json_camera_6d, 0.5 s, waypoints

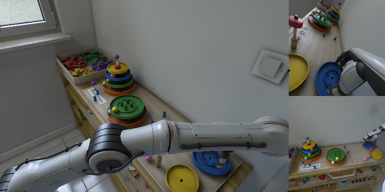R 273 231 690, -1 79 61, -24 -59 77, 85, tips 21 14 179, 35 128 176, 9 113 178, -15 58 110, -30 54 92. Base. Camera 663, 2 -79 -61
{"arm": {"position": [0.273, 0.231, 0.690], "rotation": [-0.970, 0.140, -0.201, -0.245, -0.595, 0.766], "gripper": 0.085, "thumb": [0.021, 0.014, 0.179], "index": [0.035, 0.128, 0.176], "middle": [0.009, 0.113, 0.178], "ring": [-0.015, 0.058, 0.110], "little": [-0.030, 0.054, 0.092]}, "base": [0.000, 0.000, 0.000]}

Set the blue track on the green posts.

{"arm": {"position": [0.273, 0.231, 0.690], "rotation": [-0.970, 0.140, -0.201, -0.245, -0.595, 0.766], "gripper": 0.136, "thumb": [0.022, -0.052, 0.151], "index": [0.030, 0.185, 0.147], "middle": [0.006, 0.185, 0.148], "ring": [-0.018, 0.184, 0.143], "little": [-0.045, 0.178, 0.117]}, "base": [0.000, 0.000, 0.000]}
